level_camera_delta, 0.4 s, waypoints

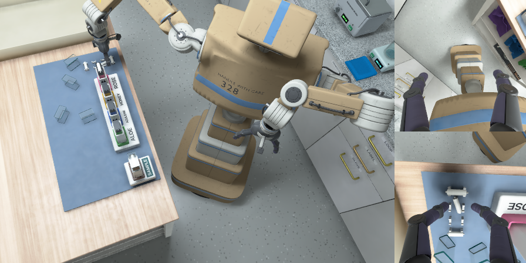R -317 1214 887, 0 100 0, 36 0 -93, 43, tips 0 -30 146, 0 29 147. L 300 959 378, 0 100 0, -95 0 32, 126, tips 0 75 146, 0 -74 147. Base. Camera 1269, 9 91 40, 100 -10 0

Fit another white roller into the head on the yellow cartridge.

R501528500500500500499t500500500i500500500 L500500500 B500500500
